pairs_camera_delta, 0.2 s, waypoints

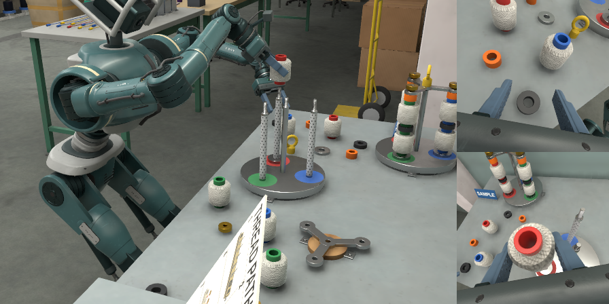R 148 -234 1446, 74 59 32, 7 41 -91, 57. L 183 -162 1883, 36 88 -32, -88 20 -44, 63. Base. Camera 698, 0 -91 -41

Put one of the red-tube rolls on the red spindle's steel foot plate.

R: position x=+0 y=+5 z=+2 grip=-10 | L: position x=+0 y=+5 z=+2
